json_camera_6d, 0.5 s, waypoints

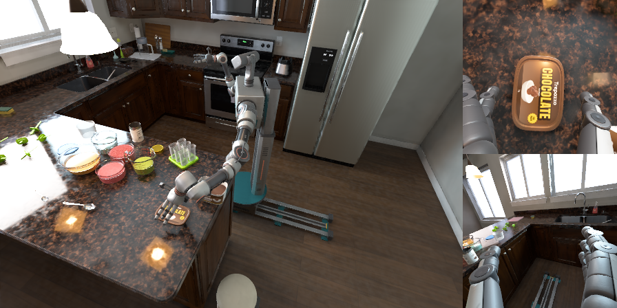R -308 -816 1998, -99 9 -7, -11 -57 81, 126, tips 0 -75 145, 23 74 147, 0 74 147, -23 74 147. L -299 257 1152, -45 59 67, 33 -58 74, 126, tips 0 76 145, 23 -102 130, 0 -74 147, -23 -102 130. Base. Camera 1005, 4 -78 -63
{"right": {"position": [-0.308, -0.816, 1.998], "rotation": [-0.039, -0.814, -0.579, -0.107, -0.572, 0.813], "gripper": 0.126, "thumb": [0.000, -0.075, 0.145], "index": [0.023, 0.074, 0.147], "middle": [0.000, 0.074, 0.147], "ring": [-0.023, 0.074, 0.147]}, "left": {"position": [-0.299, 0.257, 1.152], "rotation": [-0.831, -0.553, -0.062, 0.334, -0.585, 0.739], "gripper": 0.126, "thumb": [0.000, 0.076, 0.145], "index": [0.023, -0.102, 0.130], "middle": [0.000, -0.074, 0.147], "ring": [-0.023, -0.102, 0.130]}, "base": [0.000, 0.000, 0.000]}

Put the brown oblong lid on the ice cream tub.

{"right": {"position": [-0.308, -0.816, 1.997], "rotation": [-0.039, -0.814, -0.579, -0.107, -0.573, 0.813], "gripper": 0.126, "thumb": [0.000, -0.075, 0.145], "index": [0.023, 0.074, 0.147], "middle": [0.000, 0.074, 0.147], "ring": [-0.023, 0.074, 0.147]}, "left": {"position": [-0.300, 0.303, 1.188], "rotation": [-0.831, -0.552, -0.065, 0.330, -0.585, 0.740], "gripper": 0.126, "thumb": [0.000, 0.076, 0.145], "index": [0.023, -0.103, 0.129], "middle": [0.000, -0.074, 0.147], "ring": [-0.023, -0.103, 0.129]}, "base": [0.000, 0.000, 0.000]}
